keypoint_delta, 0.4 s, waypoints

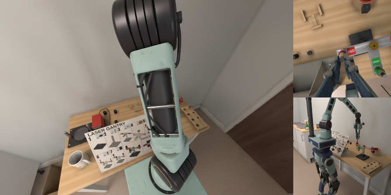R 85 537 483, -4 99 10, 93 0 38, 12. Base. Camera 785, 0 71 70, 100 0 0

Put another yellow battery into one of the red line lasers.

R500509499512501505489501496
